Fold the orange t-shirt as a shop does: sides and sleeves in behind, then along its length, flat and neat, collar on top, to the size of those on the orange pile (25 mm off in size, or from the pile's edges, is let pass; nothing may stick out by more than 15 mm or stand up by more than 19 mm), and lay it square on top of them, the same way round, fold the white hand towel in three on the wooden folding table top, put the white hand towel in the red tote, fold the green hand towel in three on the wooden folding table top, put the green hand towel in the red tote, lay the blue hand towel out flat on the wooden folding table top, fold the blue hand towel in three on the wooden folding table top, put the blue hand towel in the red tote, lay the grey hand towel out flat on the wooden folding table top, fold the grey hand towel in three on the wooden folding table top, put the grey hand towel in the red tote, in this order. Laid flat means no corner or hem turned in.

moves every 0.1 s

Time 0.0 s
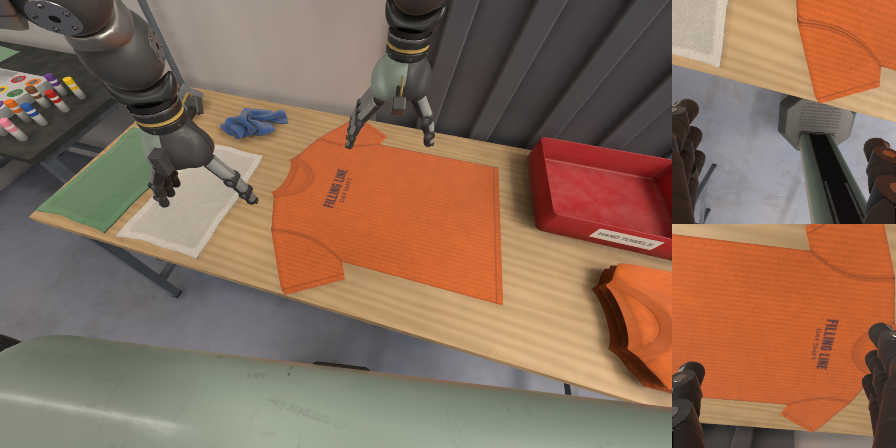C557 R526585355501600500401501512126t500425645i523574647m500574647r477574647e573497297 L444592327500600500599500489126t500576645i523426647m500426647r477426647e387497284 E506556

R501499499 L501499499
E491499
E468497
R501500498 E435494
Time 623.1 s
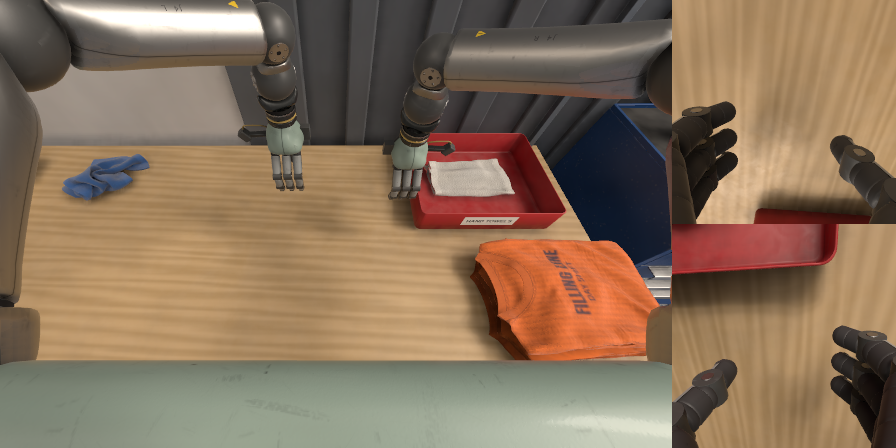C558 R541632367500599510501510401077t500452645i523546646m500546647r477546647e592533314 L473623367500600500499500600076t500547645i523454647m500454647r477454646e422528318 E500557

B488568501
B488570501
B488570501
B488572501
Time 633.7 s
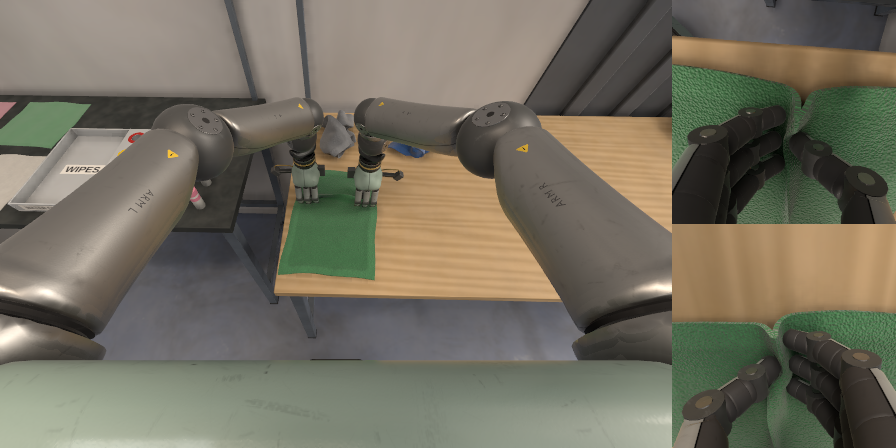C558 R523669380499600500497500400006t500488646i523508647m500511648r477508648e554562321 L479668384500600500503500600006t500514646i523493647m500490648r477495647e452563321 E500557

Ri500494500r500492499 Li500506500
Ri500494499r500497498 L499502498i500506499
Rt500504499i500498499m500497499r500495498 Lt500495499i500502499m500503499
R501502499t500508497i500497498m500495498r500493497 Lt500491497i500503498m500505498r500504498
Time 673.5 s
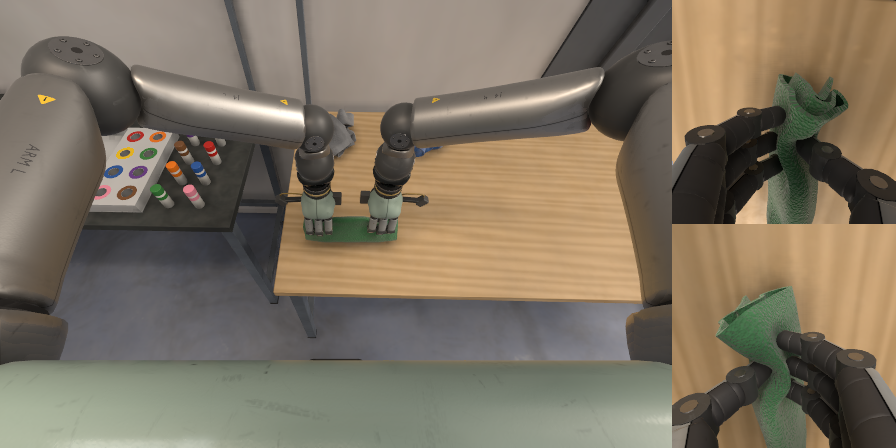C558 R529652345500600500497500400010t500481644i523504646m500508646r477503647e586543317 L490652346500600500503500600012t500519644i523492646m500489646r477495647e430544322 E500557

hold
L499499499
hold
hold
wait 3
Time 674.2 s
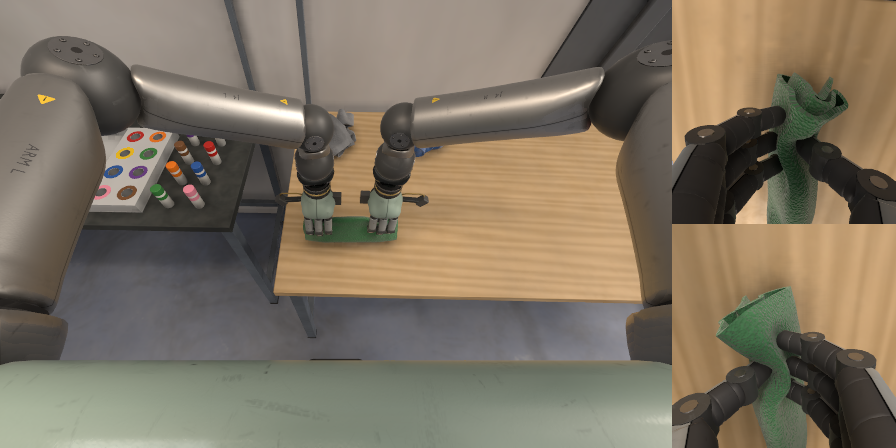C558 R529652345500600500497500400010t500481644i523504646m500508646r477503647e586543317 L490652346500600500503500600012t500519644i523492646m500489646r477495647e430544322 E500557

R501493499 L500494500
R501486500 L501487500
R502479501 L502479501
R503475501 L503474501
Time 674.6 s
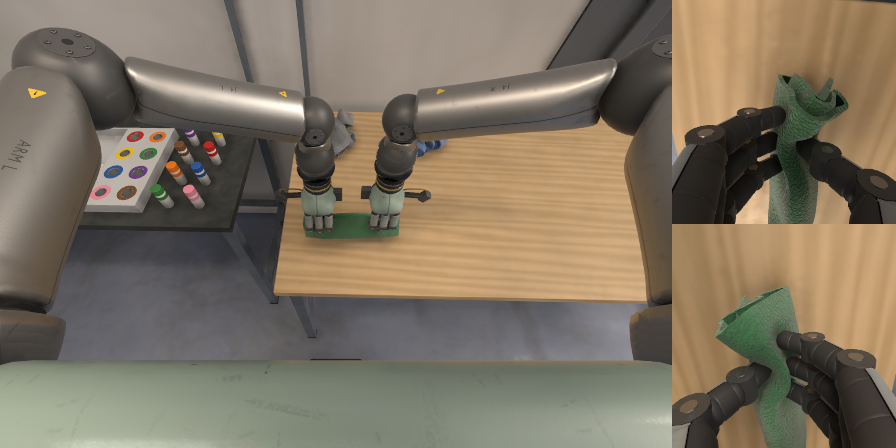C558 R529647346500600500497500400010t500481644i523504646m500508646r477503647e587540316 L490647346500600500503500600012t500519644i523492646m500489646r477495647e429541321 E500557

R503472501 L503472502
R502472501e504483496 L503473502
R502472502e502482496 L503472502
R503473501500500500500e502485496 L503472502
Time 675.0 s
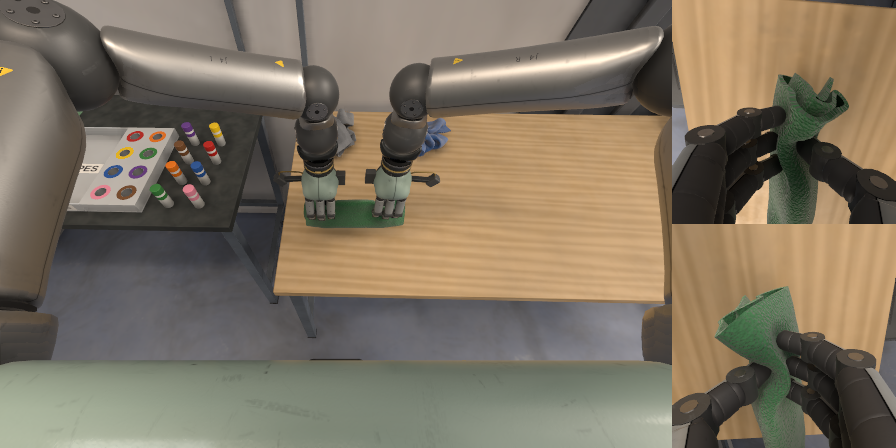C558 R531635347500600500497500400010t500481644i523504646m500508646r477503647e589533314 L492635348500600500503500600012t500519644i523492646m500489646r477495647e429534320 E500557

R502473501e503486496 L503473502
R502473501e502486496 L503474502
R502477501 L502478501e507484497
R501484501 L502484501e508485497
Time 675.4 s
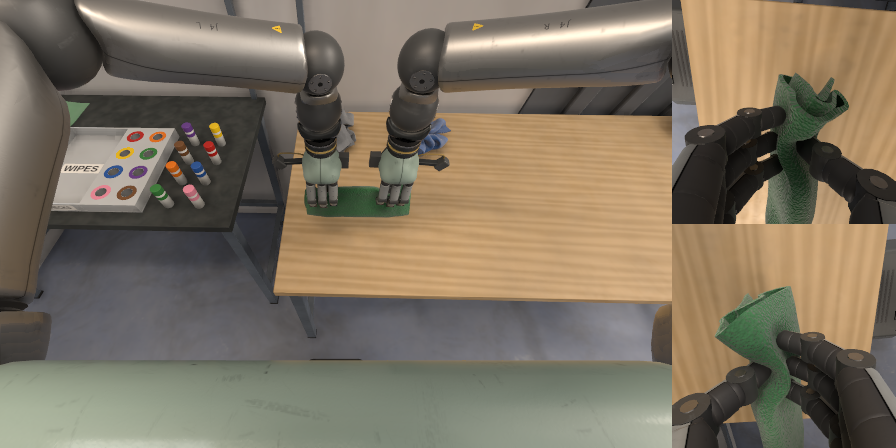C558 R532624348500600500497500400010t500481644i523504646m500508646r477503647e591527312 L493624349500600500503500600012t500519644i523492646m500489646r477495647e430527319 E500557

R501492500 L501491500
R500497499
hold
R499499499
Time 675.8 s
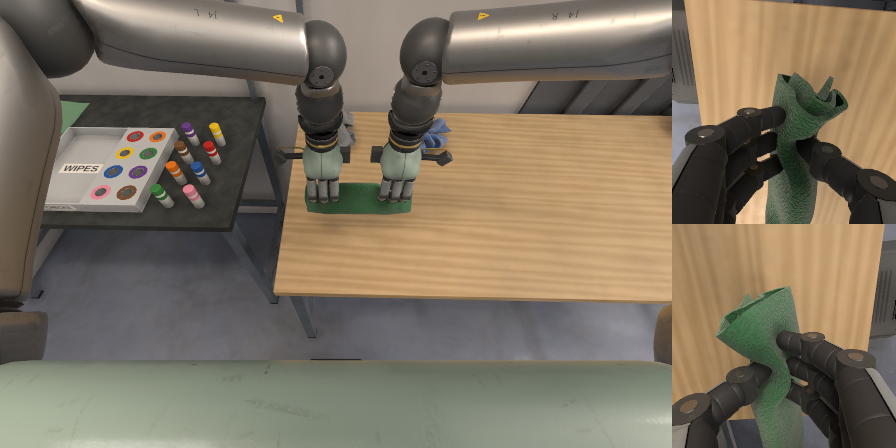C558 R532622348500600500497500400010t500481644i523504646m500508646r477502647e591526312 L494622349500600500503500600012t500519644i523492646m500489646r477495647e431525318 E500557

L499499499500500501500
hold
B500499500
B501496500
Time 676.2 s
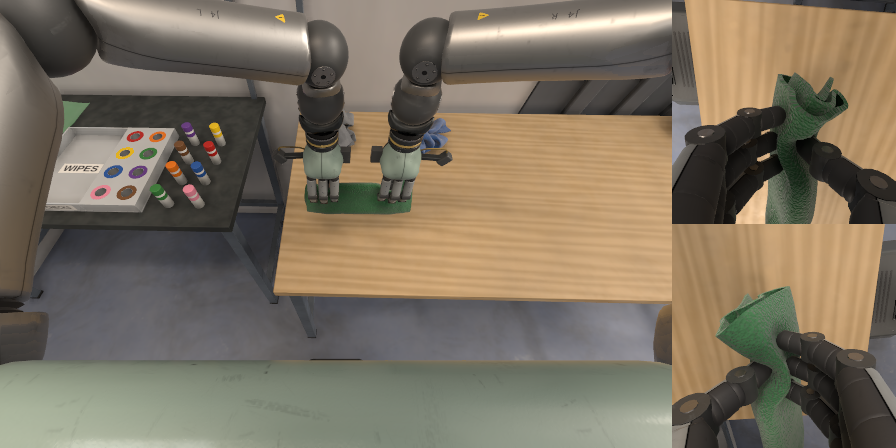C558 R532622348500600500497500400010t500481644i523504646m500508646r477503647e591526312 L494622349499600500503500600012t500519644i523492646m500489646r477495647e432525319 E500557

B502492500
B502489500
B503485500
B504482500
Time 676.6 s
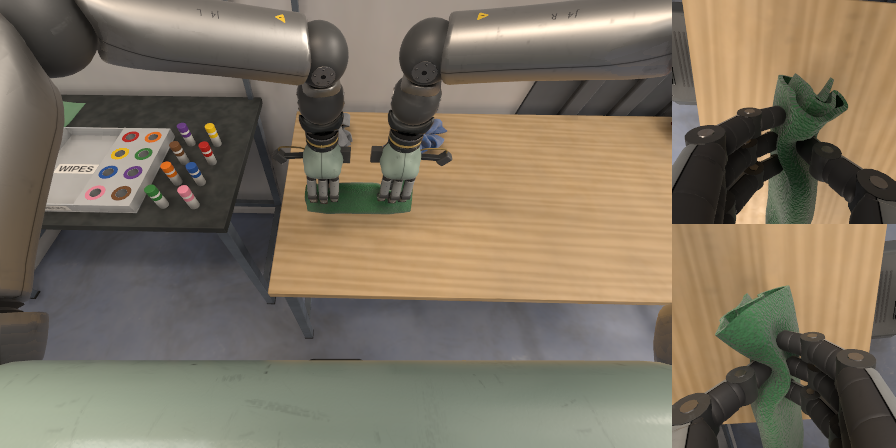C558 R532622348500600500497500400010t500481644i523504646m500508646r477502647e592526312 L494622349499600500503500600012t500519644i523492646m500489646r477495647e433525319 E500557

B505478500
B505475499
B506472500
B507469500
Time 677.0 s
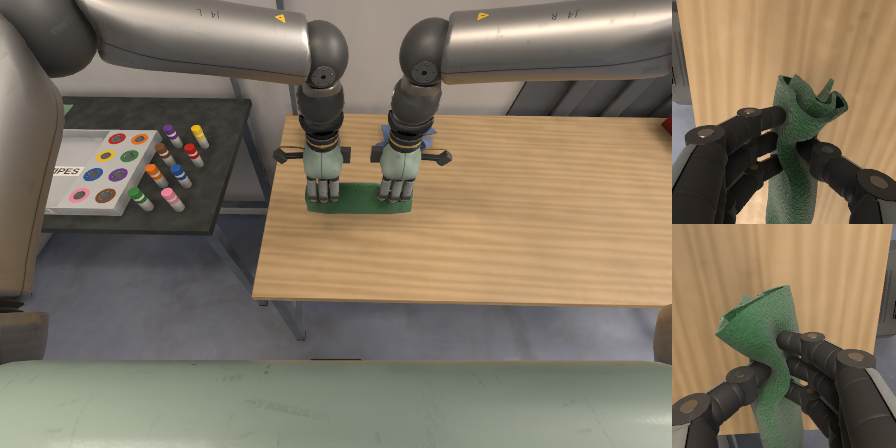C558 R532622348500600500497500400010t500481644i523504646m500508646r477502647e591526312 L494622349499600500503500600012t500519644i523492646m500489646r477495647e432525319 E500557

B508466500
B508462499
B509459499
B509456500
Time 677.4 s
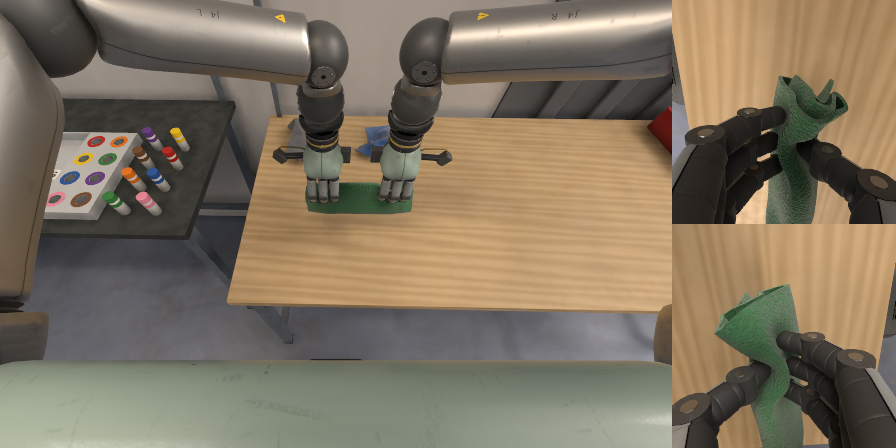C558 R532622348500600500497500400010t500481644i523504646m500508646r477502647e592526312 L494622349500600500503500600012t500519644i523492646m500489646r477495647e432525319 E500557

B510454500
B510452500
B511449499
B512446499
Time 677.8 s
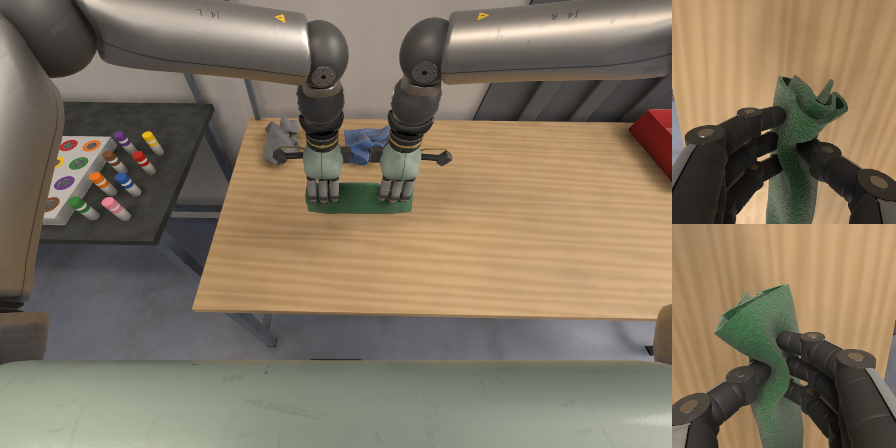C558 R532622348500600500497500400010t500481644i523504646m500508646r477502647e592526312 L494622349499600500503500600012t500519644i523492646m500489646r477495647e432525319 E500557

B513444500
B513441500
B513439499
B513438499
